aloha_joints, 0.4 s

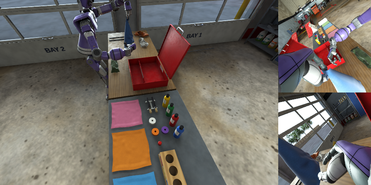R joints 25 56 -16 89 134 -59 -2, 429 -217 1073, -25 93 -25, 97 26 0, 12, tips 15 27 124, 15 66 126, 6 43 74, -10 40 66. L joints 106 19 -59 83 102 -87 -16, 446 -43 1293, 0 -1 -100, -10 100 -1, 0, tips 15 -43 122, 21 -52 124, 6 -45 63, -10 -43 56. Torso joints 520. Base. Camera 312 -1496 1734, 10 64 -76, 98 -18 -2
[1.858, 0.336, -1.028, 1.454, 1.777, -1.515, -0.280, 0.00, 0.015, -0.043, 0.122, 0.021, -0.052, 0.124, 0.006, -0.045, 0.063, -0.010, -0.043, 0.056, 0.444, 0.983, -0.281, 1.562, 2.344, -1.037, -0.043, 0.13, 0.015, 0.027, 0.124, 0.015, 0.066, 0.126, 0.006, 0.043, 0.074, -0.010, 0.040, 0.066, 0.520, 0.000, 0.000, 0.000]

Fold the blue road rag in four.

[1.839, 0.298, -0.989, 1.377, 1.873, -1.616, -0.515, 0.00, 0.017, -0.056, 0.116, 0.020, -0.037, 0.117, 0.006, -0.045, 0.063, -0.010, -0.042, 0.056, 0.501, 0.952, -0.319, 1.523, 2.328, -1.108, -0.052, 0.13, 0.015, 0.028, 0.124, 0.015, 0.067, 0.126, 0.006, 0.043, 0.074, -0.010, 0.040, 0.067, 0.520, 0.000, 0.000, 0.000]
